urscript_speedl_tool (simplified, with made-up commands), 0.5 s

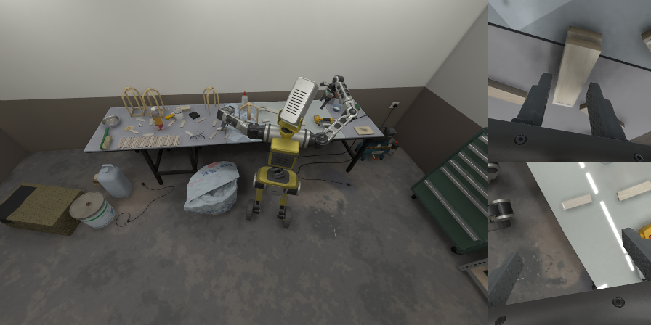R 646 868 1388, -25 97 6, 21 -1 98, 110. L -191 1191 1465, -42 91 -7, 17 0 -99, 39. Base. Camera 1220, 1 76 65, 100 -2 0

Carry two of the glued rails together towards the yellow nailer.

right: speedl(in_tool([0.000, 0.000, 0.000, 0.00, 0.00, 0.00]), a=5)
right: rq_move(0)
left: speedl(in_tool([0.006, 0.000, 0.008, 0.00, 0.13, 0.00]), a=5)
left: rq_move(158)
set_base([0.000, 0.000, 0.000])
